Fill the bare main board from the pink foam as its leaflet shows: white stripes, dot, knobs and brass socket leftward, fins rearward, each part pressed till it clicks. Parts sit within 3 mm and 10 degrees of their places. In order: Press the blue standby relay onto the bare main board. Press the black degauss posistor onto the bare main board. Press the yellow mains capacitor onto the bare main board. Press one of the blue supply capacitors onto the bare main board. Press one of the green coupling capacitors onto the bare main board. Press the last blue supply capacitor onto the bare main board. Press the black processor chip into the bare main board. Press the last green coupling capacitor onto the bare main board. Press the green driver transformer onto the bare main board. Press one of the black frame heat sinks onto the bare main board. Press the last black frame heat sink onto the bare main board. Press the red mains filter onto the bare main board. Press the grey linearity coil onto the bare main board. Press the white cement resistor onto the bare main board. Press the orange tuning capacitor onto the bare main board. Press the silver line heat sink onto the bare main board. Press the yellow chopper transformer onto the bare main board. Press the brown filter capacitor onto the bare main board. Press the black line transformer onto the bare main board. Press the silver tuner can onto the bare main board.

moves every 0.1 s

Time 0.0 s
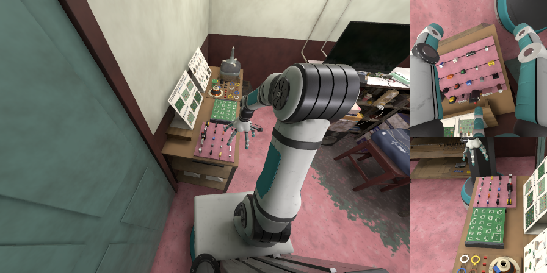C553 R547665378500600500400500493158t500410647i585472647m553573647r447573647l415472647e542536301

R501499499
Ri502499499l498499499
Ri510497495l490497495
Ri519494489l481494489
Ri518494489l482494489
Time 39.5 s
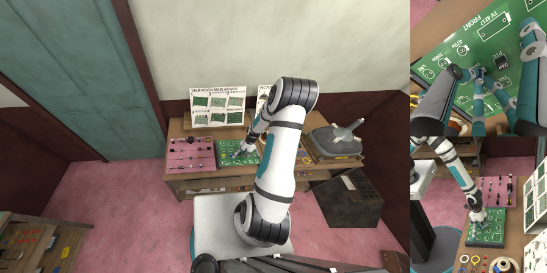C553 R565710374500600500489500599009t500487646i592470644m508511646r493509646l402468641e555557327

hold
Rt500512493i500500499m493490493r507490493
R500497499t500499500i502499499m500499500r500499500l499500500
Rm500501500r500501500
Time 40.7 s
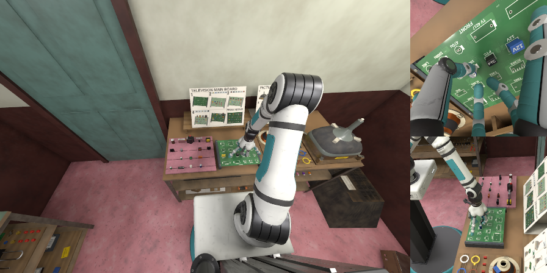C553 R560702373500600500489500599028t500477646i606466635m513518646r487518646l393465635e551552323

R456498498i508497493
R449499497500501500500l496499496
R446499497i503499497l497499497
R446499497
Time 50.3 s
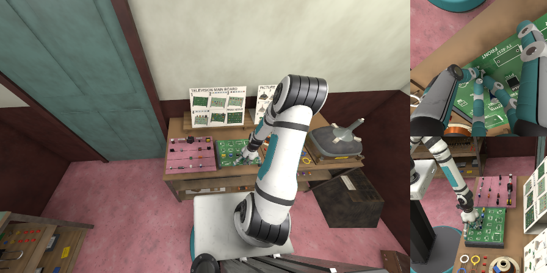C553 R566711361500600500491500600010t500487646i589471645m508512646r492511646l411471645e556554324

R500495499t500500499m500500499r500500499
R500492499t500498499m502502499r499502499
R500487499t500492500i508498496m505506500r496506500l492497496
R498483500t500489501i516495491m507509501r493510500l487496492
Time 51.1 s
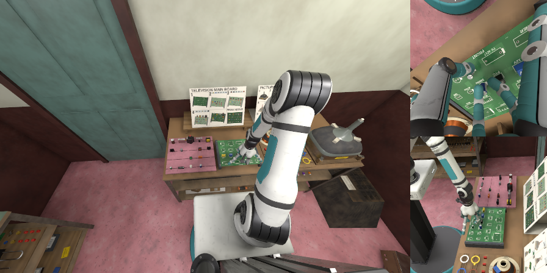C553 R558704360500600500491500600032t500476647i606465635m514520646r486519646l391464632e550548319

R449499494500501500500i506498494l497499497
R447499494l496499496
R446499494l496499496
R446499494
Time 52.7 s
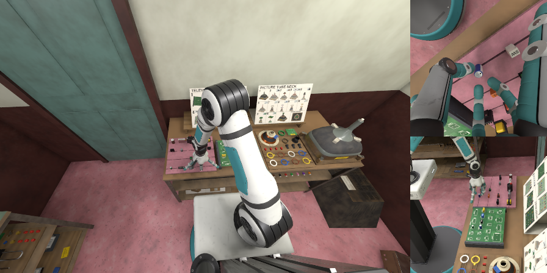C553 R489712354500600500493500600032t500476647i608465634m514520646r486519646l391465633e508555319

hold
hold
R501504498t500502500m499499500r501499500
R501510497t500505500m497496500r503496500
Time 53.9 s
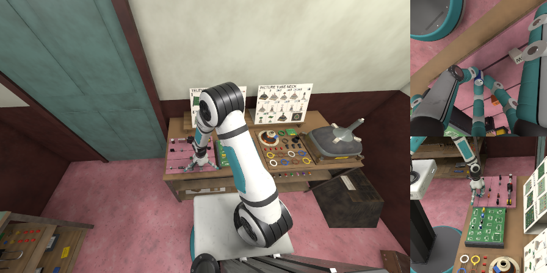C553 R489716354500600500493500600013t500486648i608465633m508512648r491512648l391465633e507559322

Rt500519487i501500499m490487489r510487489l500499500
Rt500526481i497501502m487482484r513482484l503501502
R501498499i494502505l505502504
R501495499t500523483i494502505r512482486l506502505
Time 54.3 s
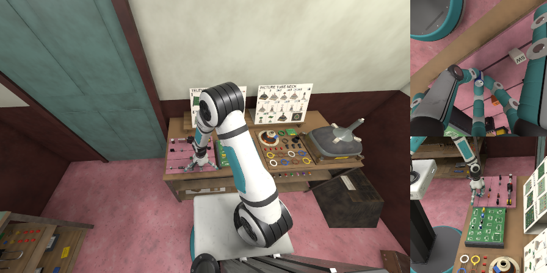C553 R489716354500600500493500600010t500488646i606466635m508511646r492511646l395466636e507559322

R503491500i494502505l506502504
R510484500i494502504l506502504
R520476501
R534472502l506502503
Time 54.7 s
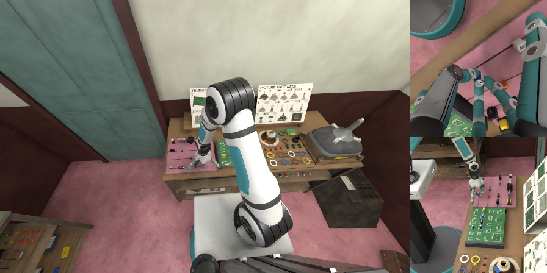C553 R494709354500600500493500600010t500488646i599468640m508511646r492511646l401468640e511553319

R545473504t500523484i496501503l506502503
R552481504i495502503l506502503
R554489505i496501502l506502503
R555496505i500500499
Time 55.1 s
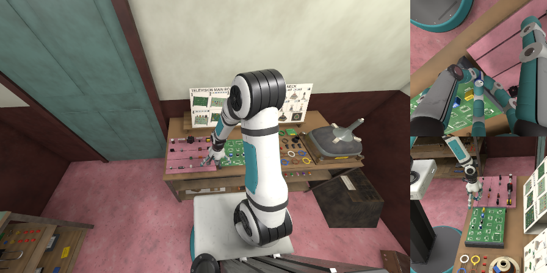C553 R516702357499600500493500600010t500488646i594470643m508511646r492511646l409470644e525546316

R555498504i499500500
R555500504i497501502
R555500505i495502503
R555500505
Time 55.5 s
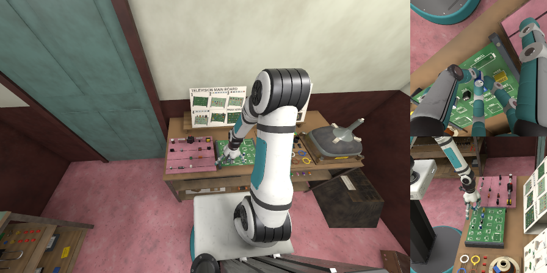C553 R539702358499600500493500600010t500488646i592470644m508511646r492511646l410471645e538546317

R555499505i499500500
R555499505i499500500
R555500505
R553501505i498500501
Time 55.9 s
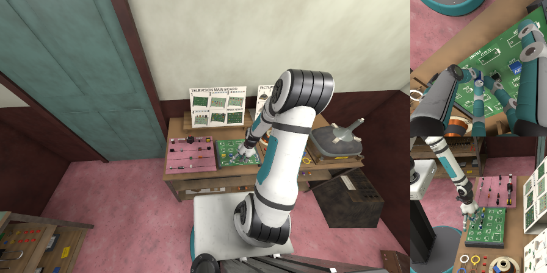C553 R562702361499600500493500600010t500488646i590471645m508511646r492511646l410471645e551547318

R549501504
R539505503
R526509501
R513513501
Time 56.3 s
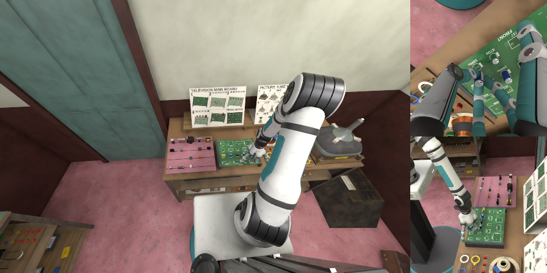C553 R575704362499600500493500600010t500488646i589471645m508511646r492511646l410471645e560550319

R505514500
R501511500
R500506499
hold
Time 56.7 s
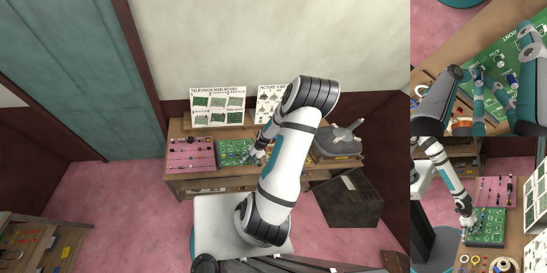C553 R576709362500600500493500600010t500488646i589471646m508511646r492511646l410471645e561554322

hold
hold
R500501499
R500502498
R500503498501501500500
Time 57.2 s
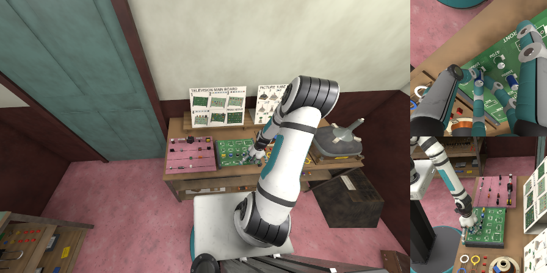C553 R576709362500600500493500600010t500488646i589471646m508511646r492511646l410471645e562554322

R500504499
R500505499500500500500
R500505500
R500506499
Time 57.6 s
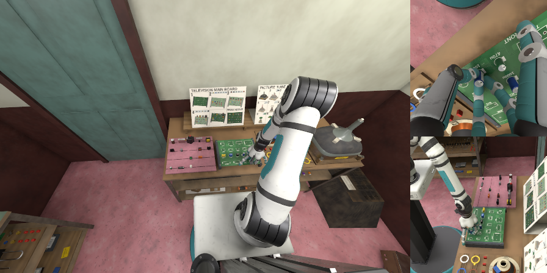C553 R576711362500600500493500600009t500488646i589471646m508511646r492511646l410471645e562555324

R500508499
hold
R500506499
R500502499
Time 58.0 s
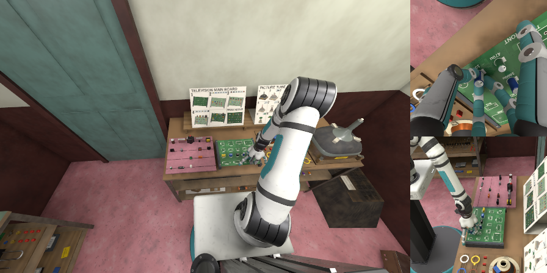C553 R576711362500600500493500600009t500488646i589471646m508511646r492511645l410471645e562555324

R500498499
R500497499
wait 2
Rt500512493m493491494r507491494
R500497499t500499500m500499500r500499500
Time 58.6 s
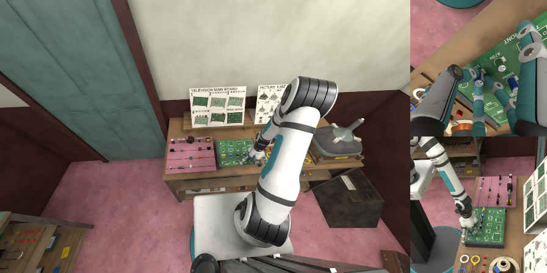C553 R576711362500600500493500600010t500488646i589471646m508511646r492511646l410471645e562555323

Rm500501500r500501500
R500496499m500500499r500500499
R500494499t500500499m500500499r500500499
R500491499m501500499r500500499
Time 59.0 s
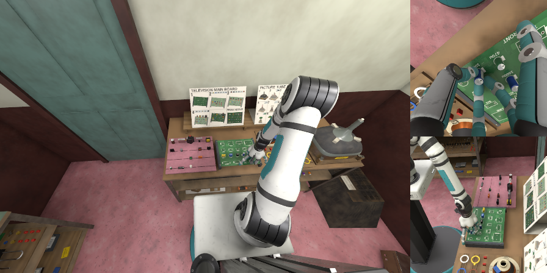C553 R576710362500600500493500600014t500486647i589471646m509513646r491513646l410471645e561554322

R500487499t500495499i502500499m503504499r497504499l498499499
R498484499500498500500t500492500i512496493m505506500r495506500l488496493
R490486499500492500500i516495490m504505501l484495491
R479491498500485500500t500497501i516495489m502502501r498503501l485495490
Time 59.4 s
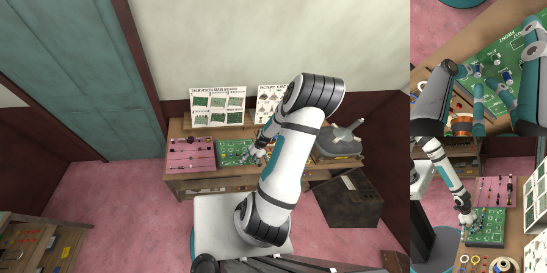C553 R574704362500600500488500599027t500479646i598468641m513517646r487517646l401468640e559550319

R465496497500474500500i512496491l488496491
R453499495500465500500i509497493l495498496
R446499494500461500500i506498495l493498493
R445499494500460501500i504499497l496499496
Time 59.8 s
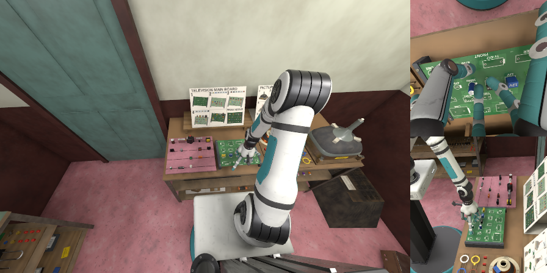C553 R556703360501600500445500584028t500478647i611464631m513518646r487518646l391464633e549548319

R445499494500459501500l496499497
R445499495500459501500
R444499494500459501500
R445500494500459501500
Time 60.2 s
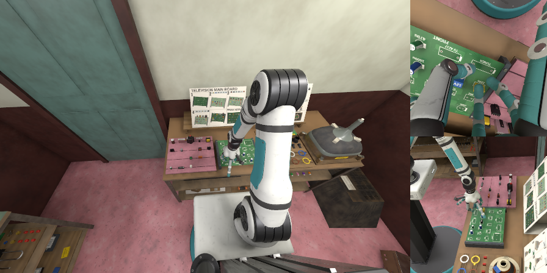C553 R533703358500600500407500537028t500478647i613463629m513518646r487518646l388464630e536547318

R445500495500459501500
R445499495500459501500l498499498
R445499495500459501500
R445499494500459501500
